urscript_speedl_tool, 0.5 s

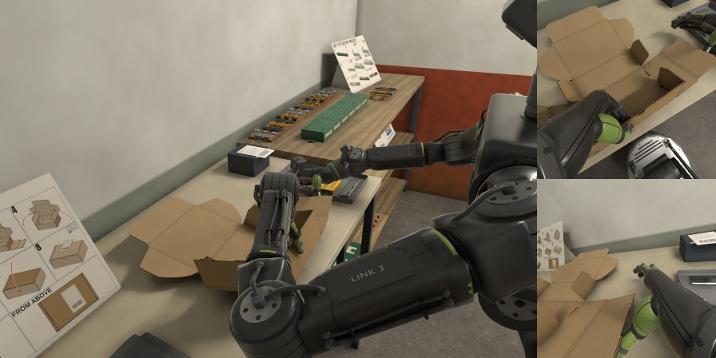R 71 597 1059, -49 60 -64, -85 -16 50, 96, tips 15 -36 106, 21 130 107, 4 130 108, -13 130 105, -30 123 86. L 52 549 750, 56 82 12, 73 -42 -54, 0, tips 15 -41 124, 18 -53 124, 4 -53 125, -12 -49 120, -27 -53 109. Base. Camera 638, -1 44 90, 100 2 0

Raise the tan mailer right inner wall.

speedl(in_tool([0.002, -0.001, 0.000, -0.01, 0.00, 0.01]), a=5) # right
rq_move(0) # right
set_thumb([0.002, -0.002, 0.000]) # right
set_index([0.000, 0.000, 0.000]) # right
set_middle([0.000, 0.000, 0.000]) # right
set_ring([0.000, 0.000, 0.000]) # right
set_little([0.000, 0.000, 0.000]) # right
speedl(in_tool([-0.028, 0.002, 0.078, 0.41, -0.05, 0.17]), a=5) # left
rq_move(255) # left
set_thumb([-0.004, -0.001, -0.001]) # left
set_index([0.000, 0.000, 0.000]) # left
set_middle([0.001, -0.002, -0.001]) # left
set_ring([0.000, 0.000, 0.000]) # left
set_little([0.000, 0.000, 0.000]) # left
set_base([0.000, 0.000, 0.000])
